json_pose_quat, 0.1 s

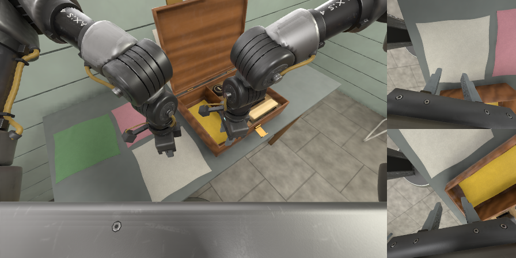R 373 -112 147, 0 0 -100, 98 21 0, 44. L 332 80 147, 0 0 -100, 98 21 0, 44. Base. Head 0 57. Camera 120 -1 584, 54 0 -84, 0 -100 0
{"right": {"position": [0.373, -0.112, 0.147], "rotation": [0.002, -0.629, -0.777, -0.001], "gripper": 0.044}, "left": {"position": [0.332, 0.080, 0.147], "rotation": [0.001, 0.628, 0.778, -0.001], "gripper": 0.044}, "base": [0.000, 0.000, 0.000], "head": [0.001, 0.999]}

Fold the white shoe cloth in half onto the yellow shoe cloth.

{"right": {"position": [0.373, -0.111, 0.147]}, "base": [0.000, 0.000, 0.111]}
